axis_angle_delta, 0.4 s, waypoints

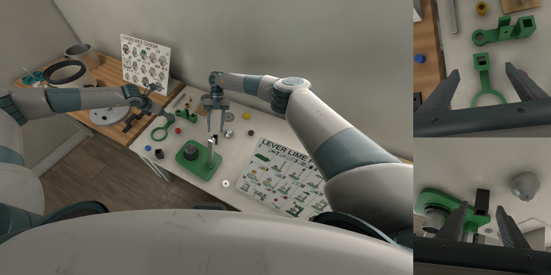R 573 -25 78, -57 0 -82, 0 -100 0, 57. L 656 271 94, 40 -21 -89, -47 -88 0, 93. Base. Camera 126 5 706, 53 2 -85, 4 -100 0

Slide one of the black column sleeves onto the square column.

right position: -2.8 0.0 -4.1; rotation: -0.15 0.20 0.97 0.5
left position: 0.0 0.0 0.0
base: 0.0 0.0 0.0
